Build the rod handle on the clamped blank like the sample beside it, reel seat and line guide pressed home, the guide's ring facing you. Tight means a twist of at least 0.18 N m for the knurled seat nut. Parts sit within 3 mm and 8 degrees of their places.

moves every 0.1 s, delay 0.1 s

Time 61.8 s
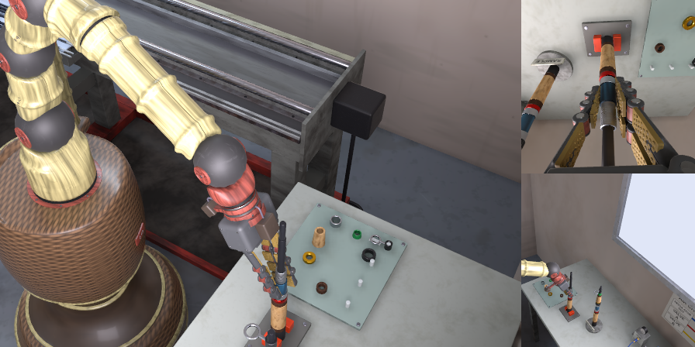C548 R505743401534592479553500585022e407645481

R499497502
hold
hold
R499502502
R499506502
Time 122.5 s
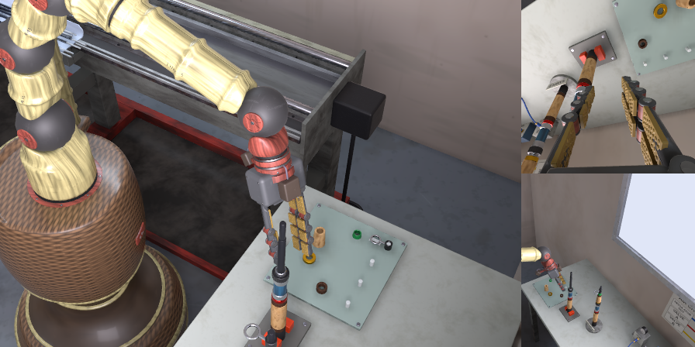C548 R512741418519594470575505566043e411645487

R508518519502458505500
R506520521502459505500
R506523523502459505500
R506524524502459505500
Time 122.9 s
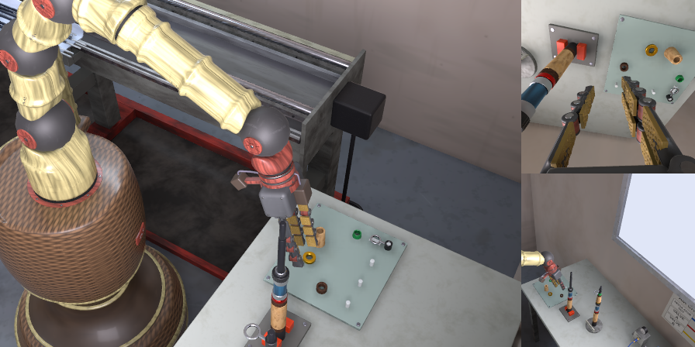C548 R517751426525596489518507598043e415648484

R506524524502459505500
R506522523502459505500
R504517518502459505500
R503514515501463504500
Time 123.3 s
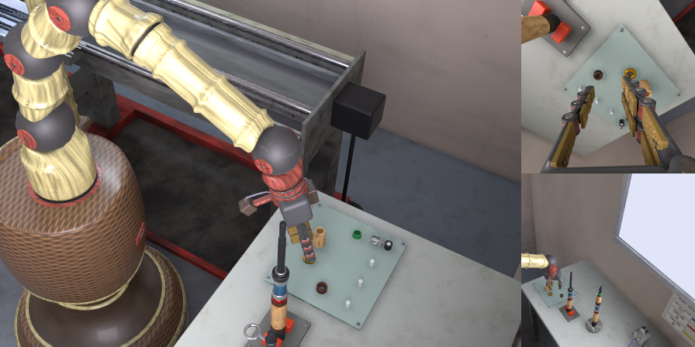C548 R520761436520598505461503592043e423653480

R504516517501473503500
R505520521501484502500
R506521522500493501500
R506518519
